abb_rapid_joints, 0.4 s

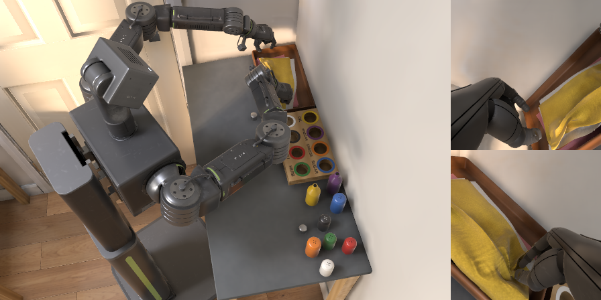R joints 78 0 -99 63 47 -72 98, 609 64 32, -2 11 -99, 94 -35 -5, 0, tips 13 31 104, 14 48 105, 5 37 59, -8 34 52, -18 33 47. L joints 84 45 -93 80 66 -42 19, 672 227 118, 15 9 -98, -91 41 -10, 17, tips 12 -19 105, 13 -61 106, 5 -36 62, -8 -34 55, -18 -33 50. Torso joints 693. Base. Camera -55 -671 1311, 26 46 -85, 81 -58 -6
T_ROB_R: MoveAbsJ [77.9,-0.5,-99.1,63.2,47.5,-72.1,97.7], vmax, fine, tool0;
T_ROB_R: g_MoveTo 0.0;
T_ROB_R: Set_thumb [13.0,31.5,103.7];
T_ROB_R: Set_index [13.8,48.2,104.7];
T_ROB_R: Set_middle [5.3,36.6,58.6];
T_ROB_R: Set_ring [-8.1,34.4,52.0];
T_ROB_R: Set_little [-18.1,33.1,47.0];
T_ROB_L: MoveAbsJ [84.3,44.7,-93.3,80.0,65.9,-42.4,19.5], vmax, fine, tool0;
T_ROB_L: g_MoveTo 17.3;
T_ROB_L: Set_thumb [12.4,-18.6,104.9];
T_ROB_L: Set_index [12.6,-60.6,105.6];
T_ROB_L: Set_middle [5.5,-36.3,62.4];
T_ROB_L: Set_ring [-8.4,-34.0,55.3];
T_ROB_L: Set_little [-18.1,-32.8,49.5];
Set_torso [693.0];
Set_base [0.0,0.0,0.0];

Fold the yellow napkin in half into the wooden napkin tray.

T_ROB_R: MoveAbsJ [79.1,0.0,-99.0,65.1,46.8,-73.8,98.3], vmax, fine, tool0;
T_ROB_R: g_MoveTo 4.6;
T_ROB_R: Set_thumb [13.0,26.7,104.6];
T_ROB_R: Set_index [12.8,51.1,105.7];
T_ROB_R: Set_middle [5.3,36.6,62.1];
T_ROB_R: Set_ring [-8.1,33.6,55.3];
T_ROB_R: Set_little [-18.0,32.7,49.8];
T_ROB_L: g_MoveTo 17.4;
T_ROB_L: Set_thumb [12.5,-19.0,105.0];
T_ROB_L: Set_index [12.3,-61.6,106.1];
T_ROB_L: Set_middle [5.4,-36.3,61.8];
T_ROB_L: Set_ring [-8.4,-34.0,54.7];
T_ROB_L: Set_little [-17.7,-32.9,48.9];
Set_base [0.0,0.1,0.0];
